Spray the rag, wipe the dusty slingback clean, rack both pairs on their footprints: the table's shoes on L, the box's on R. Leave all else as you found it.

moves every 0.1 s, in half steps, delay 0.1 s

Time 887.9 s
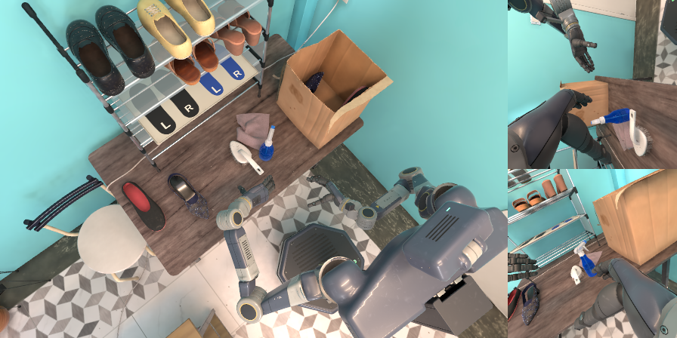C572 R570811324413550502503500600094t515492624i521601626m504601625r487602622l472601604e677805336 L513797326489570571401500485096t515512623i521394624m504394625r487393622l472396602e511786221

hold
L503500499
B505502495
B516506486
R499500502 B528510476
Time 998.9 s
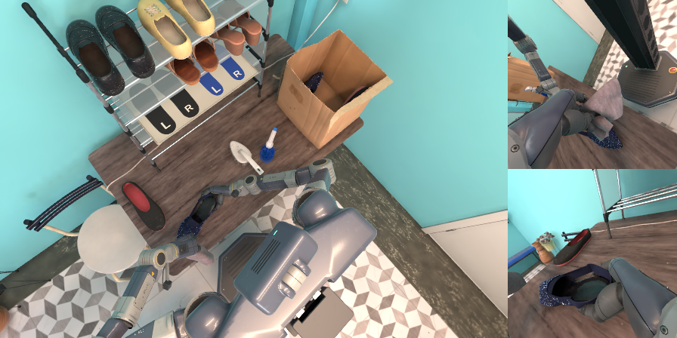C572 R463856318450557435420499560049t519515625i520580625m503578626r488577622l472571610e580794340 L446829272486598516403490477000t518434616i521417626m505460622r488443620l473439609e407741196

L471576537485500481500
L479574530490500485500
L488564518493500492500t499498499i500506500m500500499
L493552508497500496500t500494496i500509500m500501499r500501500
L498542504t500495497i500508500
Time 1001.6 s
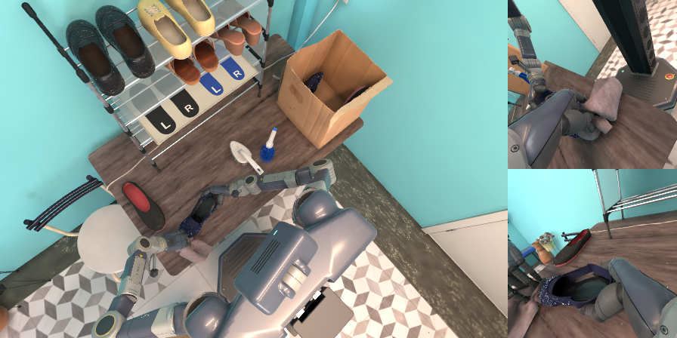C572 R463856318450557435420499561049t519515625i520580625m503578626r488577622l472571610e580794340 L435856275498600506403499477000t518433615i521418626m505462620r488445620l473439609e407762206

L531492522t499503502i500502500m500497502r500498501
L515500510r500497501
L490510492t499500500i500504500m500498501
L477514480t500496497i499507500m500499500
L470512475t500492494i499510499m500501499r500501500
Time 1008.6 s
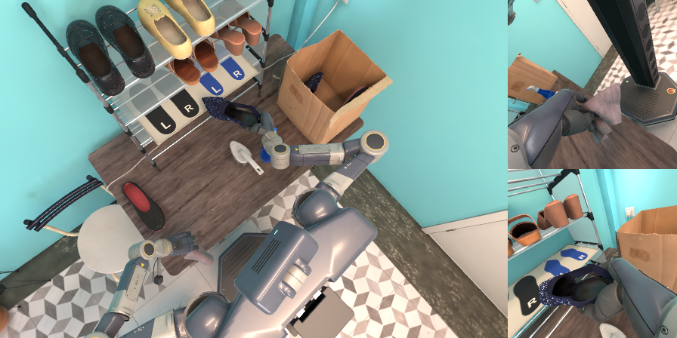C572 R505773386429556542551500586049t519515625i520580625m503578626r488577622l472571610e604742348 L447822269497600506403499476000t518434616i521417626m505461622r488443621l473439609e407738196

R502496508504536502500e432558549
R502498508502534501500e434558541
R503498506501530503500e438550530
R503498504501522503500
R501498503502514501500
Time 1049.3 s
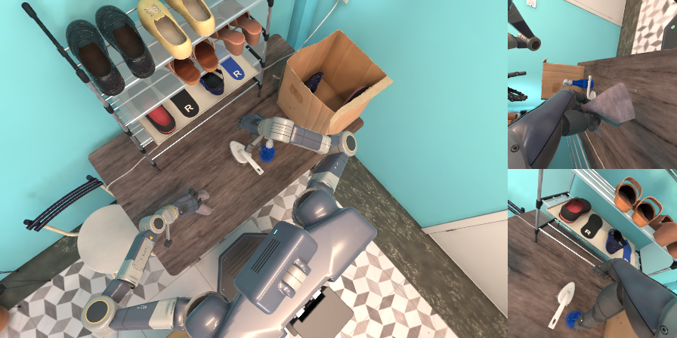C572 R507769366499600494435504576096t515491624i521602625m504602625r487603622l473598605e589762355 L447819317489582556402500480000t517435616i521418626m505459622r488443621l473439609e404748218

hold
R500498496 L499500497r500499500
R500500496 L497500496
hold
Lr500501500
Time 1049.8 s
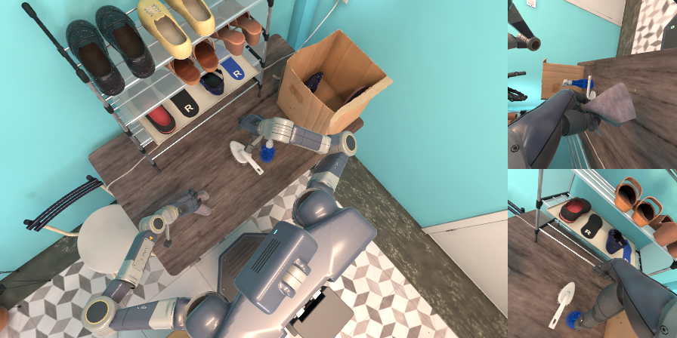C572 R506770365499600494435504576096t515491624i521602625m504602625r487603622l473598605e589762355 L447819317489582556402500480000t517435616i521418626m505459622r488442621l473439609e404749217

hold
hold
Lr500499500
hold
hold
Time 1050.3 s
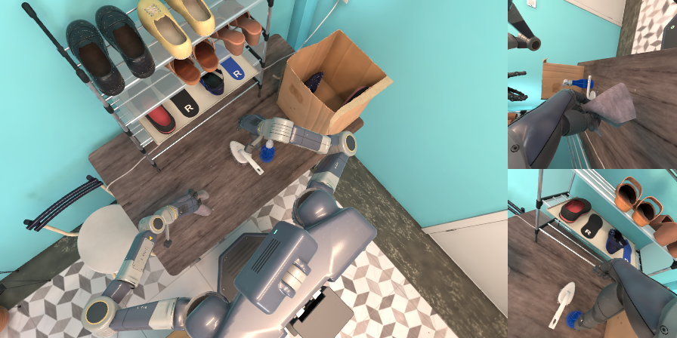C572 R506770365499600494435504576096t515491624i521602625m504602625r487603622l473598605e589762355 L447819317489582556402500480000t517435616i521418626m505459622r488443621l473439609e404749217

R499496497 L502498496r500501500
R499488497e500488500 L502490496e500494500
R502476496e500476500 L501476498e500480500
R502466496e500466500 L501464498r500499500e501468503
R502454496e499456502 L501454498e499458502
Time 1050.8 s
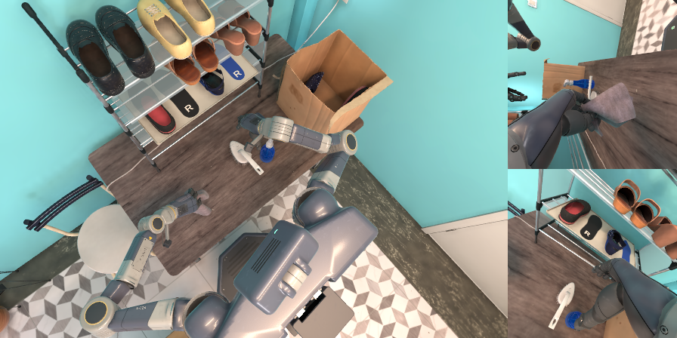C572 R506766365499600494435504576096t515491624i521602625m504602625r487603622l473598605e589757355 L447816317489582556402500480000t517435616i521418626m505459622r488443621l473439609e404744217

R501444498e495448504 L501446498e500450500
R501448498e496452503 L501448498r500501500e500454500
R501452498e499454502 L501452498e500456500
R501456498e499458502 L501458498e499460502
R501462498e500464500 L501462498r500499500e499466502
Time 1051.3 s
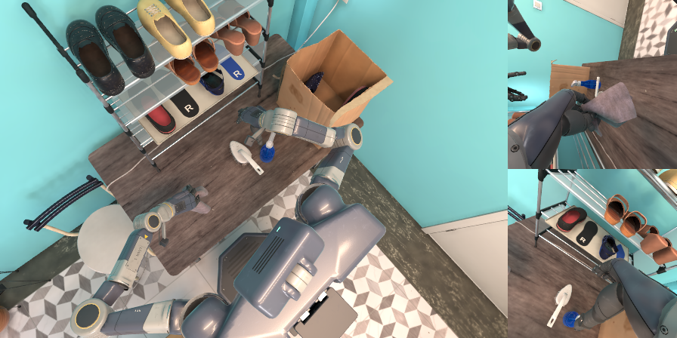C572 R506752365499600494435504576096t515491624i521602625m504602625r487603622l473598605e588744356 L447802317489582556402500480000t517435616i521418626m505459622r488443621l473439609e404731217

R501460498e497462501 L501460498e500464500
R501458498e500460500 L499460497e500462500
R500456496e499458502 L501458498r500501500e500460500
R500460496e500460500 L501458498e499462502
R501460498e500460500 L502458496e499460502
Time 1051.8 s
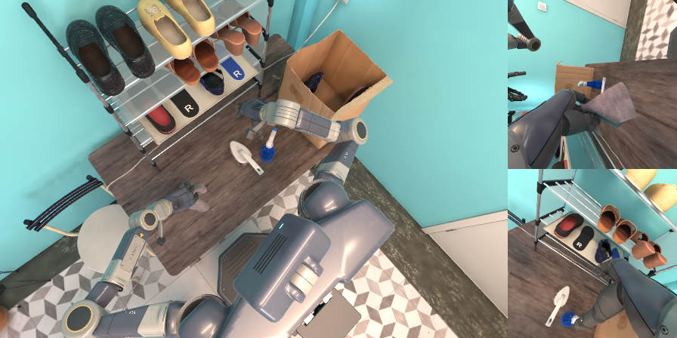C572 R506741365499600494435504576096t515491624i521602625m504602625r487603622l473598605e588732356 L447791317489582556402500480000t517435616i521418626m505459622r488443621l473439609e404719217

R501462498e500464500 L502462496r500499500e499464502
R502472496e502470496 L501472498e501472503
R502486496 L501486498e501486503
Lr500501500e501500503
hold
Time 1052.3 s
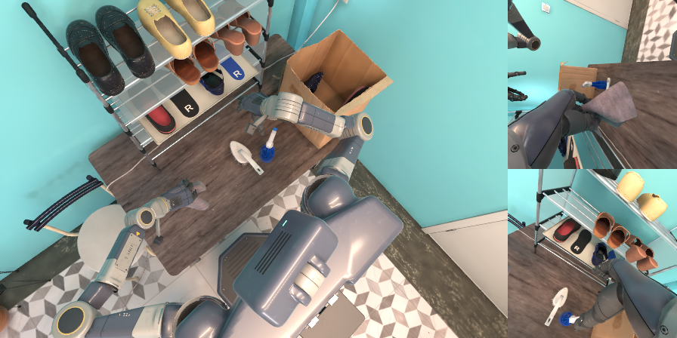C572 R506734365499600494435504576096t515491624i521602625m504602625r487603622l473598605e589726355 L447784317489582556402500480000t517435616i521418626m505459622r488442621l473439609e404713217

hold
Lr500499500
hold
B500499500
Lr500501500 B502494499
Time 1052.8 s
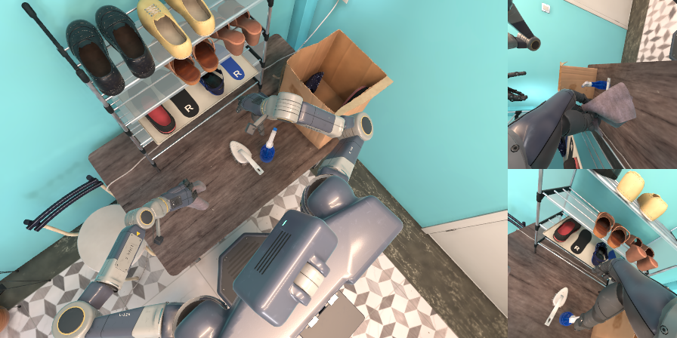C572 R506734365499600494435504576096t515491624i521602625m504602625r487603622l473598605e589726355 L447784317489582556402500480000t517435616i521418626m505459622r488442621l473439609e404713217

B504486499
B506478499
Lr500499500 B507470498
L508500507499500502500 B509463497
B511457496
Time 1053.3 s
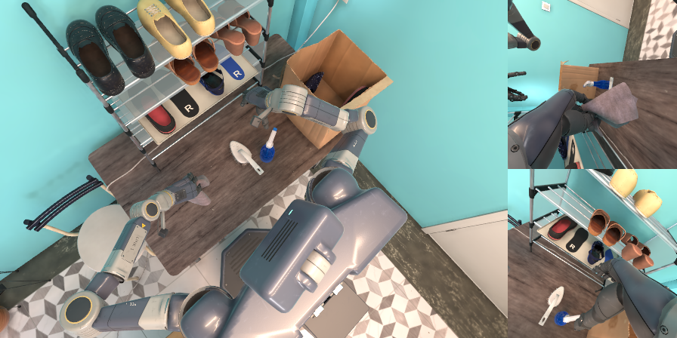C572 R513734375499600494435504576096t515491624i521602625m504602625r487603622l473598605e597726367 L453784327489582557402501481000t517435616i521418626m505459622r488443621l473439609e411713230

Lr500501500 B512452496
L501498498 B513447496
B515443496
Lr500499500 B516440496
B516439495
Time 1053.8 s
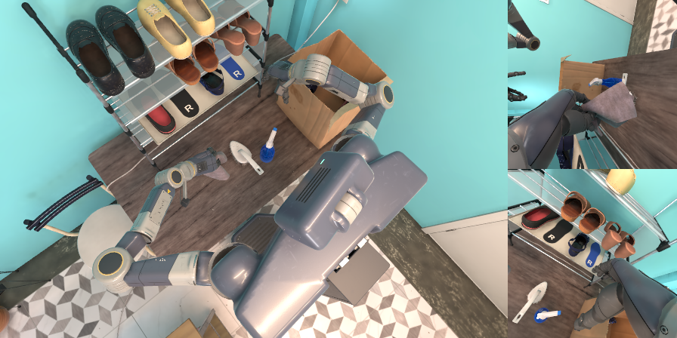C572 R533734404499600494437504577096t515491624i521602625m504602625r487603622l473598605e616726392 L473784357490582557402500482000t517435616i521418626m505459622r488443621l473439609e428713258

B515438495
Lr500501500 B515438495
B515439496
B515442496
Lr500499500 B514446496
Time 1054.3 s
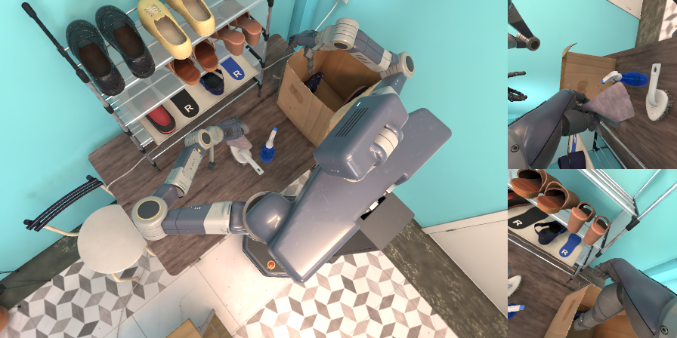C572 R556734434498600494438504578096t515491624i521602625m504602625r487603622l473598605e637726420 L494784388491582557401500484000t517435616i521418626m505459622r488444621l473439609e447713290

B513451496
B511456496
Lr500501500 B509462497
B508469498
B506476498
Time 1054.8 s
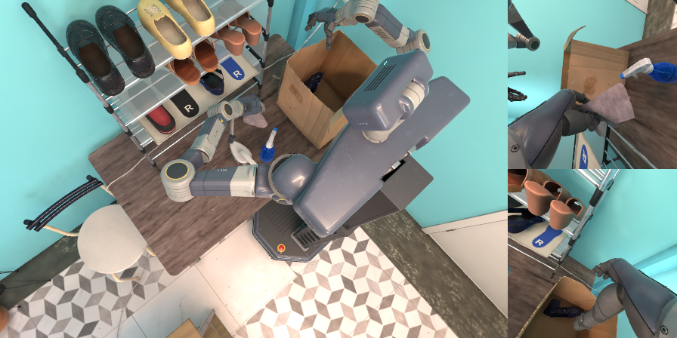C572 R571734454498600494439504579096t515491624i521602625m504602625r487603622l473598605e652726439 L509784409491582557401500485000t517435616i520418626m505459622r488443621l473439609e460713311

Lr500499500 B504484499
B502492500
hold
Lr500501500
hold
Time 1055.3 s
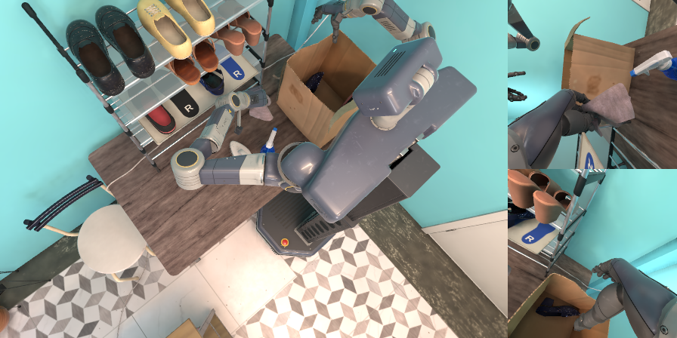C572 R573734457499600494439504579096t515491624i521602625m504602625r487603622l473598605e655726443 L511784412492582557401500486000t517435616i520418626m505459622r488443621l473439609e463713315

hold
Lr500499500
hold
hold
Lr500501500
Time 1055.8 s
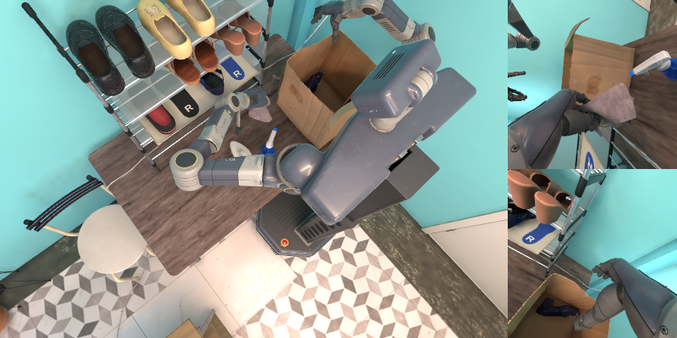C572 R574734458498600494439504579096t515491624i521602625m504602625r487603622l473598605e655726443 L511784413492582557401500486000t517435616i520418626m505459622r488442621l473439609e463713315

hold
hold
Lr500499500
hold
hold
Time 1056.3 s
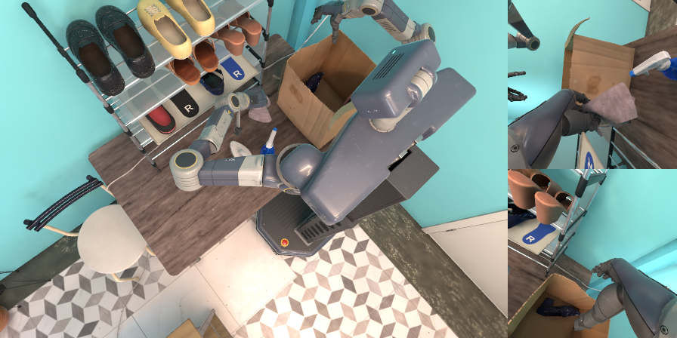C572 R573734457498600494439504579096t515491624i521602625m504602625r487603622l473598605e655726443 L511784412492582557401500486000t517435616i520418626m505459622r488443621l473439609e463713315

Lr500501500
hold
hold
Lr500499500
hold
